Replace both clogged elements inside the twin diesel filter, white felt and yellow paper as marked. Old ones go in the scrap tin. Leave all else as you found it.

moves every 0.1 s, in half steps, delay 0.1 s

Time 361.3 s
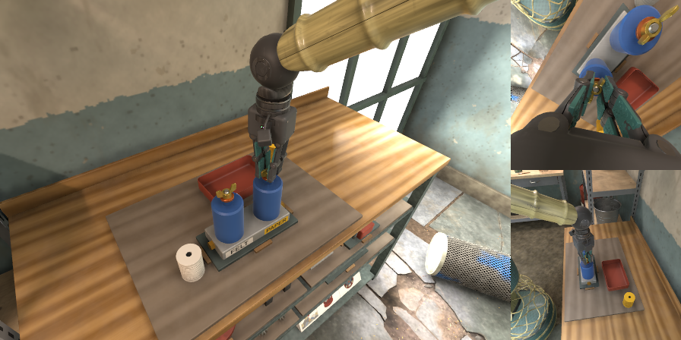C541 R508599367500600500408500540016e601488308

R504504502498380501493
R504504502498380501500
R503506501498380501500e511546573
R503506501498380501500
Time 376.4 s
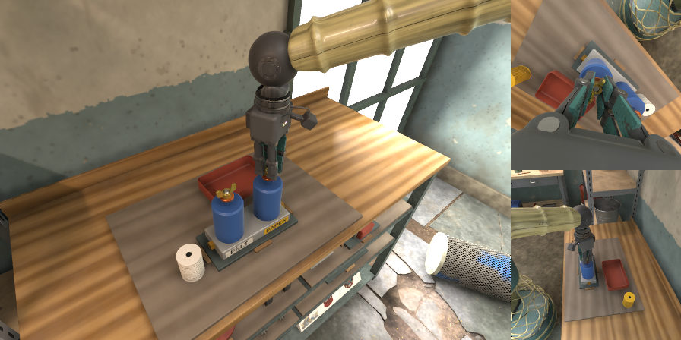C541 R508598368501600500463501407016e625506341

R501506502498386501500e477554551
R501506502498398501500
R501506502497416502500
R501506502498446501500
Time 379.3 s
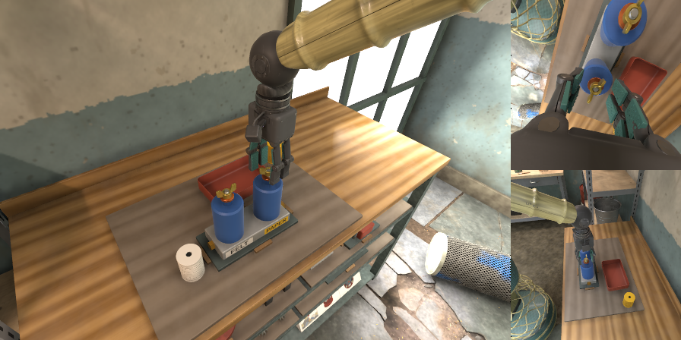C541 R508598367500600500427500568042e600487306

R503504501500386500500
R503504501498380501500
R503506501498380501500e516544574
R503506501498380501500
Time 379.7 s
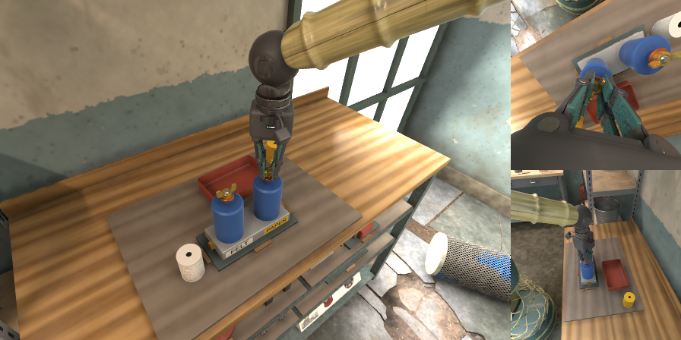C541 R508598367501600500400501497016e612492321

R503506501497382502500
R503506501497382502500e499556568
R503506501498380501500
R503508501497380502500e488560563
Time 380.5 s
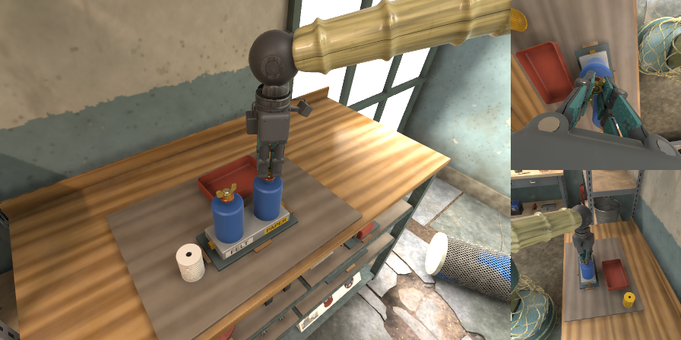C541 R508597368500600501523501403015e630515350

R501508502498448501540
R501508502498502501500
R503508501498552501500
R501504502499588498500e439454460
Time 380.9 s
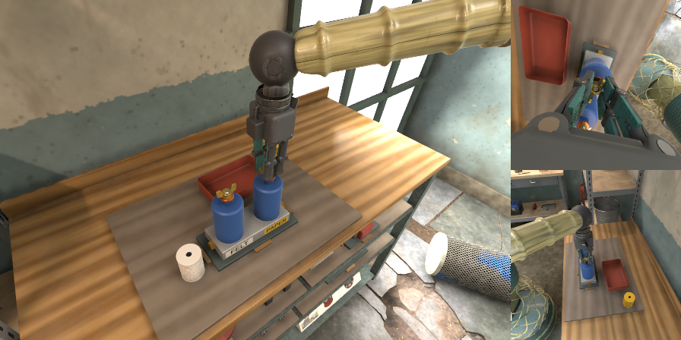C541 R508598368500600500555500417027e632520354

R501502502499608498500
R502502503500614500500e429442440
R502500503502618499500
R504500502501618497500e421444430
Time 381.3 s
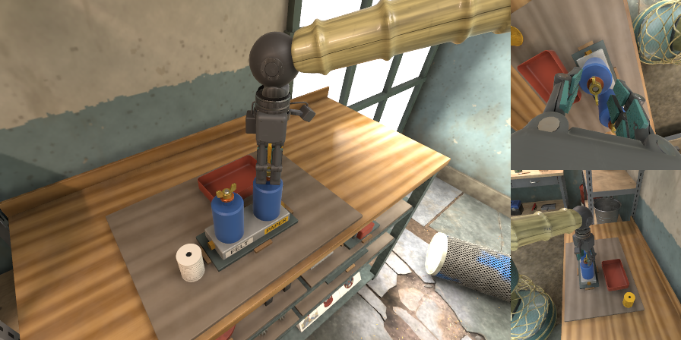C541 R508598367500600500484500401056e628510345

R504498502500618500500
R504502502500618500500e413450424
R504500502502618499500
R503500501501618497500e402456417
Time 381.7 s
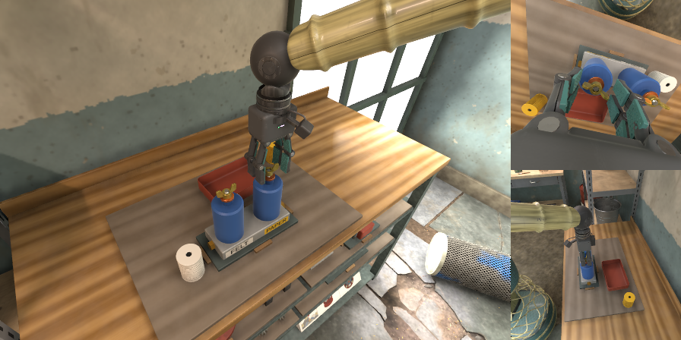C541 R508598368500600500413500451056e620498331

R501500502500618500500
R502502503500616500500
R504500502500610500500e397478412
R501500502500592500500
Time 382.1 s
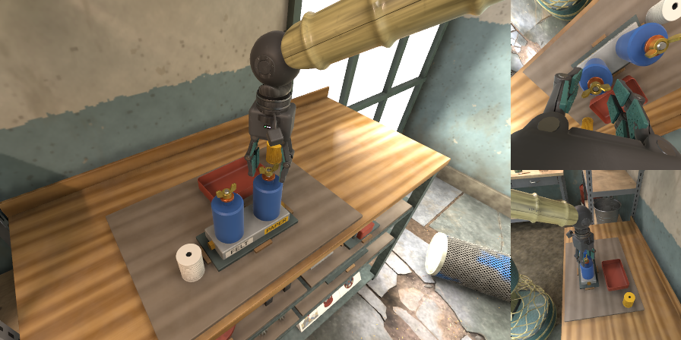C541 R508598367500600500407500536056e607489314

R502502503500554500460
R504502502500500500460
R504502502500452500460
R504502502500416500480e507524551
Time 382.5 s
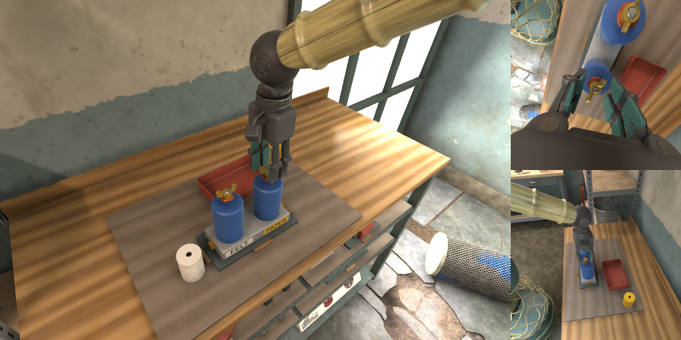C541 R508598367500600500428500570030e601487306

R504504502500394500500
R504504502498384501500
R504504502498384501493e515542572
R502504503498384501500
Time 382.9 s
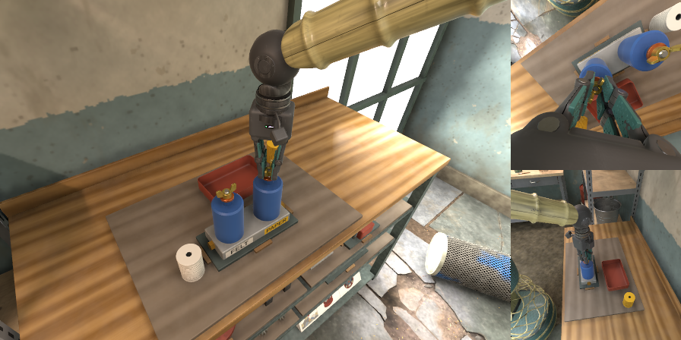C541 R508598367500600500400500505016e612492320

R502504503498384501500e504550570
R501504502498386501500
R501506502497386502500
R501506502498384504500e490556562
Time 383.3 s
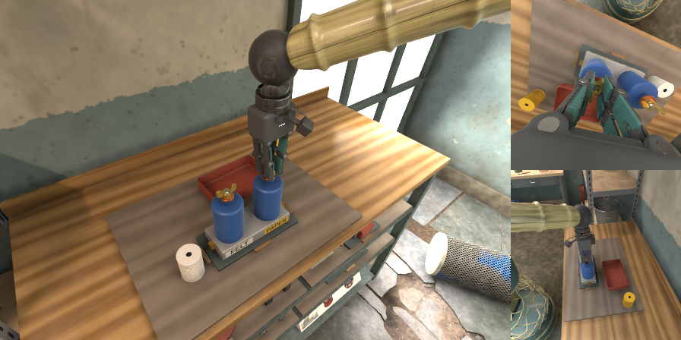C541 R508597368501600501431501428016e622502335

R501506502498384504500
R501506502498384501500e479556554
R501506502498386501500
R501506502497386502500
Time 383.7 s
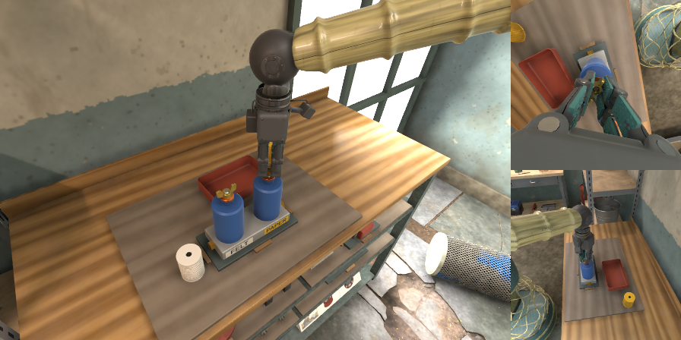C541 R508597368500600501510501401016e629514348

R501506502497386502500e469552542
R501506502498388501500
R501506502499390503500e462548534
R501506502499390503500
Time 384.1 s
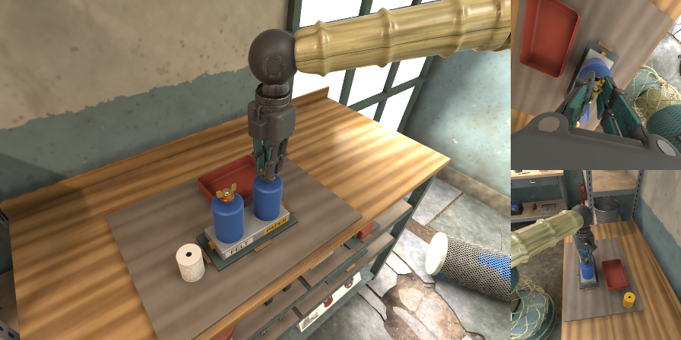C541 R508597368501600500581500441016e633525358

R501506502498394501500e456542528
R501506502498410501500
R501504502498432501500
R501504502498462501500
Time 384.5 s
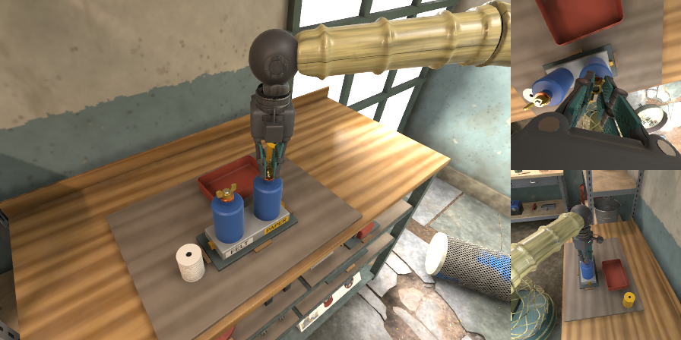C541 R508597368500600500599500513016e634535364

R501502502
hold
hold
R501492502
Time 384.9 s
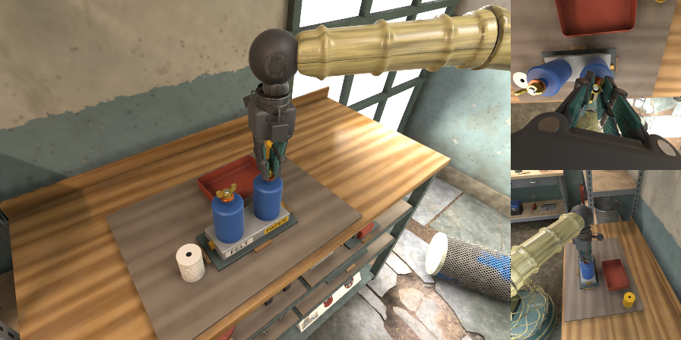C541 R508597368500600500595500530016e635537365

R501484502e449488493
R503476501e448486491
R503474501500502500500e450482490
R509472495500510500500e454474485
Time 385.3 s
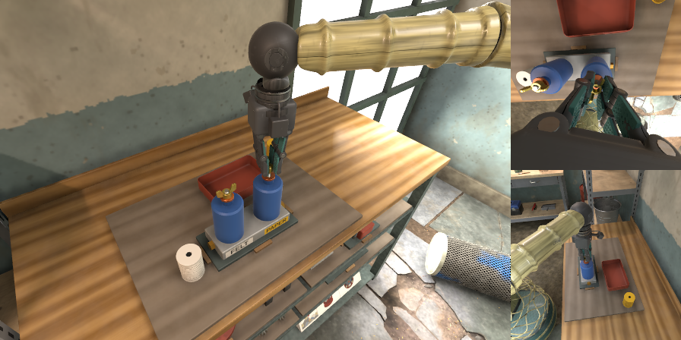C541 R508594368500600500596500530016e635536365

R514478485500522500500e461468481
R525492471500542500500e470462476
R536508458499560498500e478456471
R546532445499576498500e485452467
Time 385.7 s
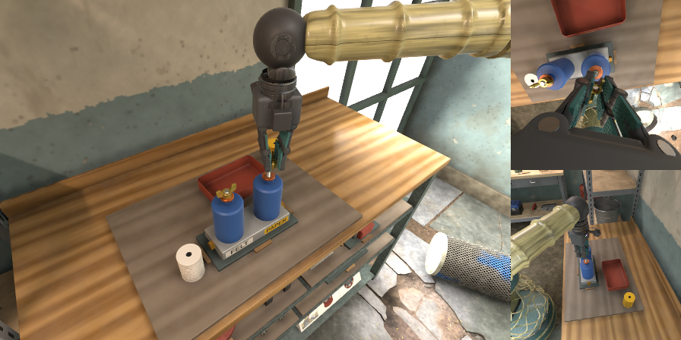C541 R510589364500600500599500512016e638531362

R551552437499586498500e487450466
R549582441499584498500e476460472
R542610449499574498500e462474483
R531632463499556498500e445490498
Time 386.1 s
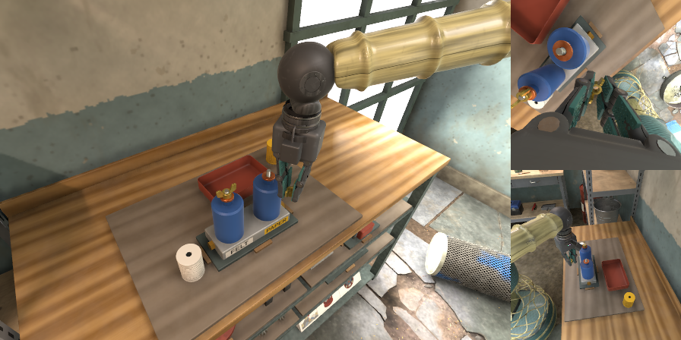C541 R520600351500600500589500454016e645524356

R519638477500538500500e432504510
R512626488500520500500e423516520
R508608498e422520521
R503576501e429514514
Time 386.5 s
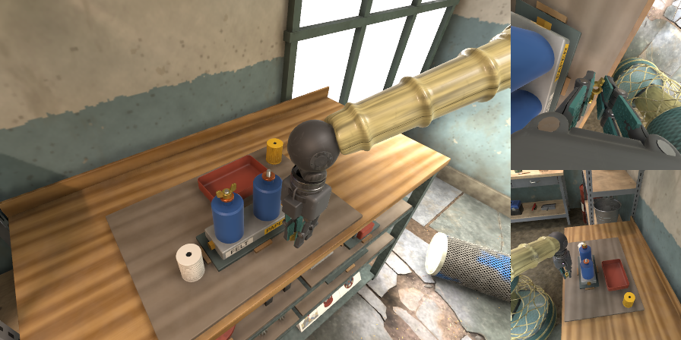C541 R525628344500600500571500429016e641526358

R501542502e441506507
R502518503e449498500
R502510503500500500526e452496498
R502508503
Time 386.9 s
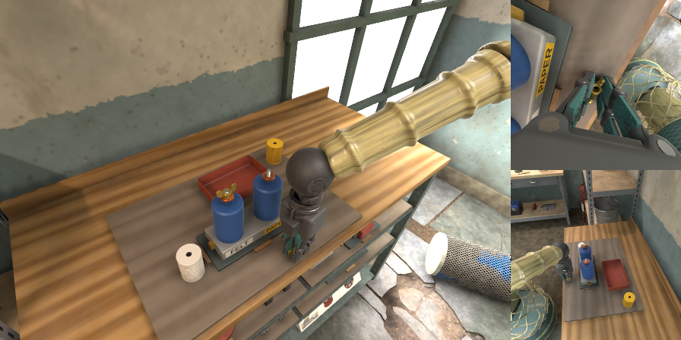C541 R525639344500600500571500429016e638530361

hold
hold
hold
hold
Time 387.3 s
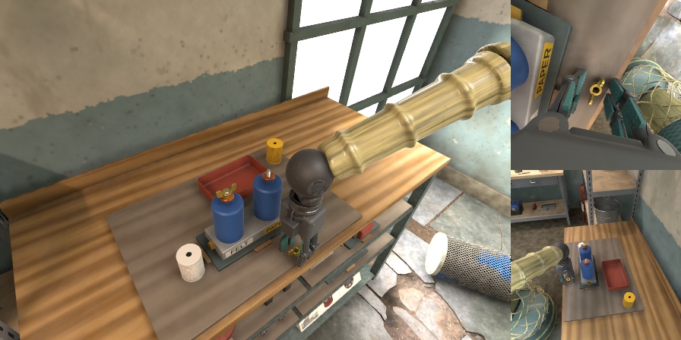C541 R525639344500600500571500429042e637530361

R502476503
R502446503
R502416503e483462475
R502400503e486460473
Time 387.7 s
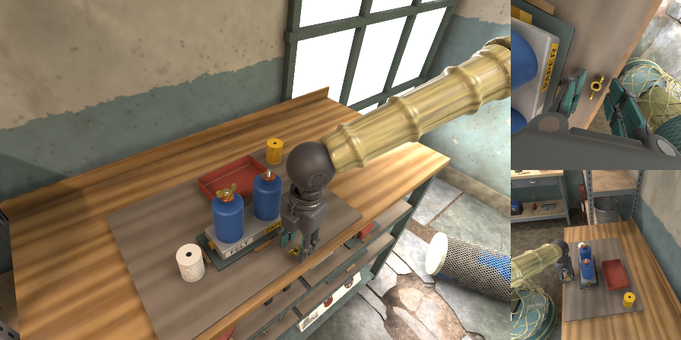C541 R525634344500600500571500429042e639528359

R501388506e486456469
R500382507e480454466
R491384517500502500500e467456468
R479396531500506500540e452462475
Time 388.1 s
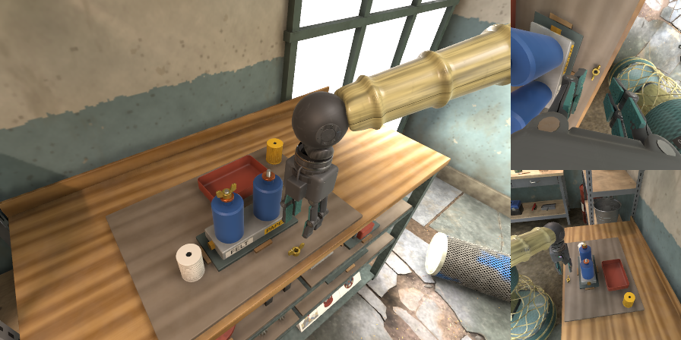C541 R525609345500600500571500429042e647521353

R463414555499510498540e428472485
R451434574499512498540
R444466582500512500520
R445498579500512500500
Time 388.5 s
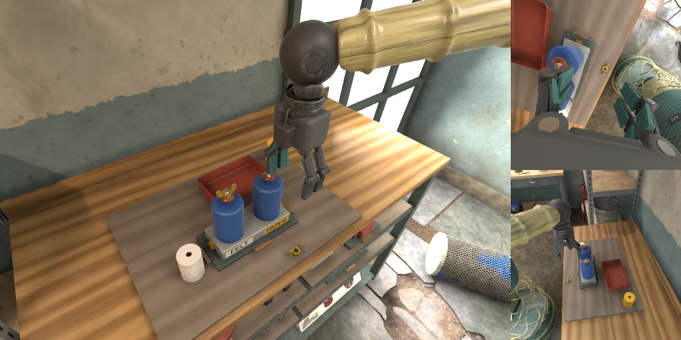C541 R518589354500600500566500425086e643517350

R458536562500510500500e401512514
R473562541501508502500e418520518
R488552523
R502524511
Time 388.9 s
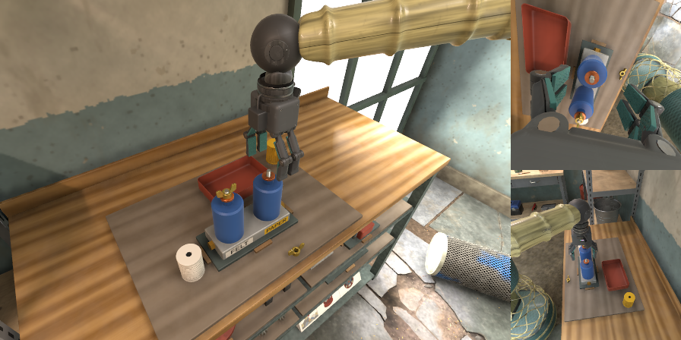C541 R508593367500600499560499420090e633520354

hold
hold
hold
R499504503
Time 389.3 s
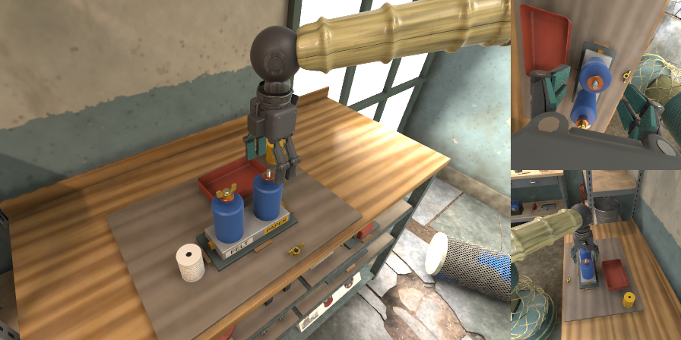C541 R508596368500600500560500420090e632521355

hold
hold
hold
hold
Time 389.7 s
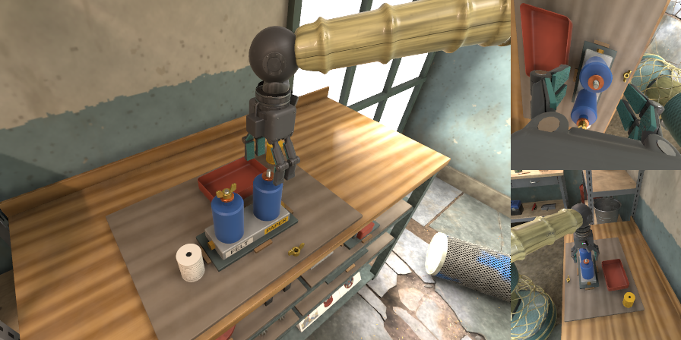C541 R508596368500600500560500420090e632521355

R504530502
R501562502500498500500
R499582503e436520514
R499580503e439522515
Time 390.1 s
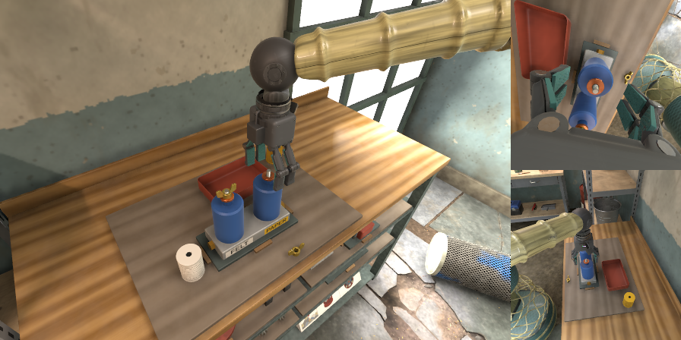C541 R508602368500600500560500420090e631522356

R501554502e445512505
R503524501500500500500e450502497
Re451496496
R504502502500500500471
